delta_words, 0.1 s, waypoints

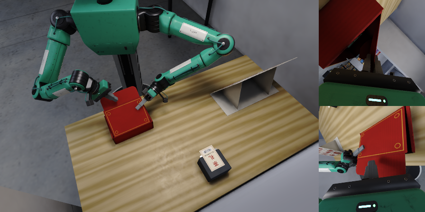R -256 774 566, 57 82 9, -79 57 -22, 0. L -148 858 565, -68 25 -69, 23 -82 -52, 8. Base. Camera 1777, -3 83 55, 100 3 0

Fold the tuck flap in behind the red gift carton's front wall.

R right 54 down 1 away 38 tipnear 11 ccw 7 tipleft 10 L right 0 tipleft 1 close 8 B500499500
